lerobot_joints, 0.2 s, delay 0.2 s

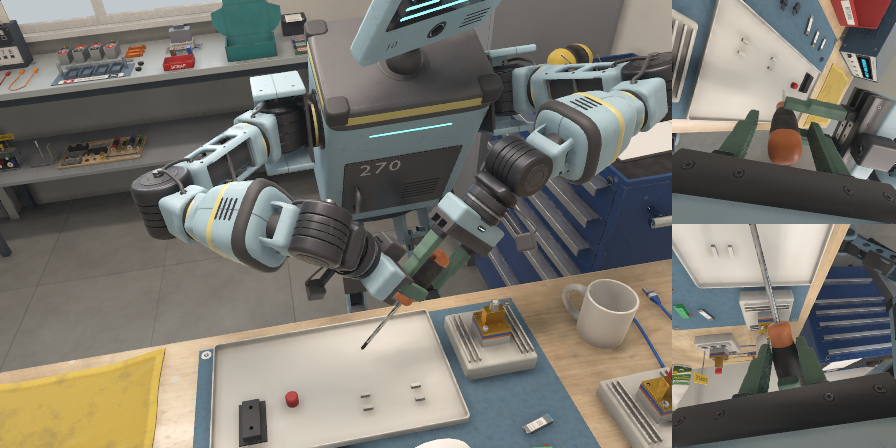R joints 121 43 -84 93 -53 74 -55, 507 -109 181, -16 64 -75, -97 -23 0, 31. L joints 138 22 -103 100 -69 37 -94, 501 -85 193, 16 -70 -70, 15 -68 72, 60. Torso joints 410. Base. Camera 1041 -293 740, -78 11 -61, 20 98 -7
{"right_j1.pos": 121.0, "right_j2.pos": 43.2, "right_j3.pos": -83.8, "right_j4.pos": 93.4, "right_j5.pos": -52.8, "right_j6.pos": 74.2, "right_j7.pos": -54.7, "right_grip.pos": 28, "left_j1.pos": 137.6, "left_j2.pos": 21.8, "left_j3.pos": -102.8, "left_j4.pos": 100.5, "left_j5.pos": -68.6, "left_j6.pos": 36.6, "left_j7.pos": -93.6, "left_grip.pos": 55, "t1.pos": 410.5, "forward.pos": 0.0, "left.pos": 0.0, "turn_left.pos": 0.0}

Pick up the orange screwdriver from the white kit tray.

{"right_j1.pos": 121.0, "right_j2.pos": 43.2, "right_j3.pos": -83.8, "right_j4.pos": 93.4, "right_j5.pos": -52.8, "right_j6.pos": 74.2, "right_j7.pos": -54.7, "right_grip.pos": 14, "left_j1.pos": 137.6, "left_j2.pos": 21.8, "left_j3.pos": -102.8, "left_j4.pos": 100.5, "left_j5.pos": -68.6, "left_j6.pos": 36.6, "left_j7.pos": -93.6, "left_grip.pos": 1, "t1.pos": 410.5, "forward.pos": 0.0, "left.pos": 0.0, "turn_left.pos": 0.0}
